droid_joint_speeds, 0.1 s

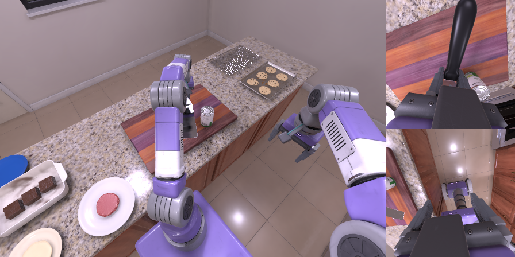R joints -42 34 -5 75 -13 83 40, 426 57 344, 0 0 -100, 0 -100 0, 94. L joints 33 32 -16 67 -7 62 14, 409 595 189, 6 9 -99, 84 -54 0, 33. Torso joints 325. Camera 17 55 839, 37 43 -82, 76 -64 0

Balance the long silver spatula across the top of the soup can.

[0.00, 0.01, 0.00, -0.01, 0.00, 0.00, 0.00, 0.00, -0.10, -0.03, 0.02, 0.07, -0.08, 0.01, -0.04, 0.99, 0.000]
